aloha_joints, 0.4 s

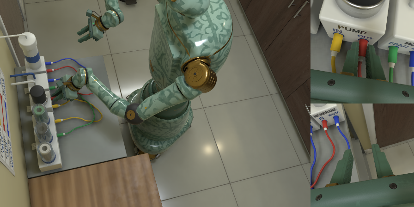R joints 87 55 -118 136 38 -96 -43, 448 -231 127, 75 -7 -65, -10 -99 -1, 33. L joints 56 8 -72 72 32 -78 -89, 615 24 37, 69 -1 -73, 0 -100 1, 14. Torso joints 341. Base. Camera 565 769 1511, -25 -37 -89, -95 27 15
[0.982, 0.145, -1.262, 1.262, 0.552, -1.364, -1.551, 0.12, 1.523, 0.956, -2.064, 2.374, 0.655, -1.669, -0.753, 0.30, 0.341, 0.000, 0.000, 0.000]

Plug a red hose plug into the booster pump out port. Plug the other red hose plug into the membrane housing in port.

[0.976, 0.152, -1.266, 1.273, 0.529, -1.354, -1.539, 0.24, 1.523, 0.956, -2.064, 2.374, 0.655, -1.670, -0.752, 0.30, 0.341, 0.000, 0.000, 0.000]
